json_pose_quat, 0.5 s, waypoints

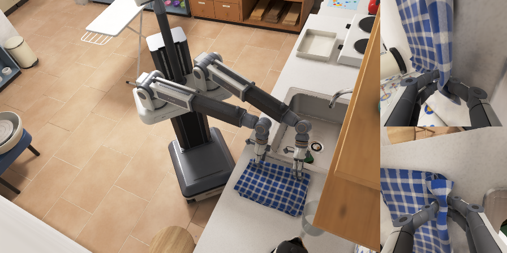R 604 237 946, 21 -16 -96, -68 68 -26, 0, tips 0 -14 144, 12 3 146, -12 4 146. L 743 377 948, 59 -35 -73, -45 61 -65, 0, tips 0 6 145, 12 -7 145, -12 -6 147. Camera 1329 -107 2336, -62 4 -78, 28 94 -17
{"right": {"position": [0.604, 0.237, 0.946], "rotation": [0.066, -0.381, 0.915, -0.116], "gripper": 0.000, "thumb": [0.000, -0.014, 0.144], "index": [0.012, 0.003, 0.146], "middle": [-0.012, 0.004, 0.146]}, "left": {"position": [0.743, 0.377, 0.948], "rotation": [0.231, -0.333, 0.868, -0.287], "gripper": 0.000, "thumb": [0.000, 0.006, 0.145], "index": [0.012, -0.007, 0.145], "middle": [-0.012, -0.006, 0.147]}}

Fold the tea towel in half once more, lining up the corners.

{"right": {"position": [0.615, 0.223, 0.966], "rotation": [0.067, -0.378, 0.915, -0.127], "thumb": [0.000, 0.013, 0.129], "index": [0.012, -0.017, 0.134], "middle": [-0.012, -0.018, 0.134]}, "left": {"position": [0.755, 0.364, 0.963], "rotation": [0.239, -0.336, 0.866, -0.281], "thumb": [0.000, -0.023, 0.126], "index": [0.012, 0.014, 0.134], "middle": [-0.012, 0.018, 0.133]}}
